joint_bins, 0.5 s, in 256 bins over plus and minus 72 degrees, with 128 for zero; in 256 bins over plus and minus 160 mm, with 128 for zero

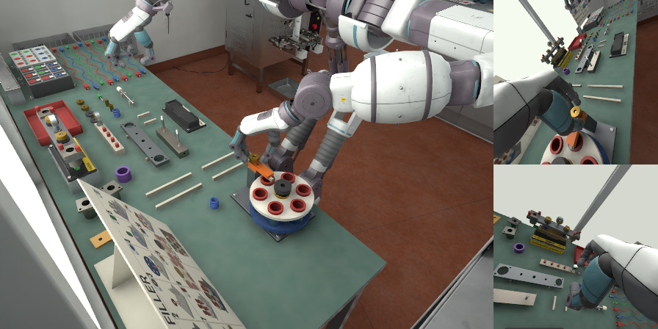R joints 119 58 -90 123 59 -86 81, 682 -220 244, 0 0 -100, 97 -26 0, 26, tips 24 26 134, 25 90 136, 9 54 93. L joints 142 75 -131 130 81 -35 8, 562 242 131, 3 -4 -100, -67 74 -5, 31, tips 21 -32 153, 33 -84 155, 9 -84 154. Torso joints 471. Base. Camera 1019 753 710, -48 -57 -67, -78 62 3

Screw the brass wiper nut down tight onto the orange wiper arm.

127 128 128 128 127 128 128 56 128 128 128 128 128 128 128 128 128 107 125 148 142 71 92 223 66 128 128 128 128 128 128 128 128 128 130 128 128 128
